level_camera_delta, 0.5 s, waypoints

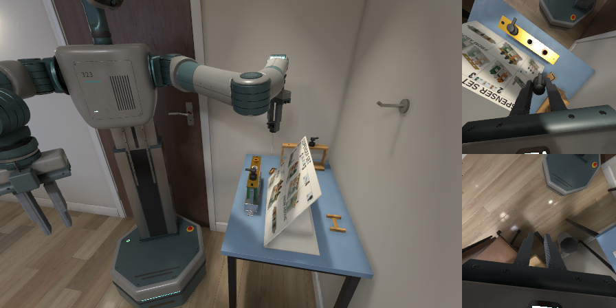R -396 365 347, 0 100 0, 82 0 57, 26. L 184 357 894, 2 100 0, -52 1 85, 32. Base. Camera 1431, -1 48 88, 100 1 0

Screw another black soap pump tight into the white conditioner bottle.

R500500500501500499500 L415511427500554502468 B500500499
